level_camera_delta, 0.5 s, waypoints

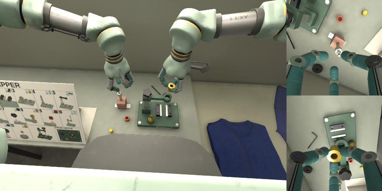R 116 432 338, 0 100 0, -69 0 -73, 24, tips 0 -20 146, 18 10 146, -17 9 146. L -97 462 361, 0 100 0, -55 0 -84, 29, tips 0 24 145, 19 -11 145, -19 -11 145. Base. Head 3 56. Camera 653, 0 83 55, 100 0 0

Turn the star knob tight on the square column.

R479513495499500501485t500508497i490495495m511494495 L482514505500501501509t500504502i504497502m496498502 B500500500
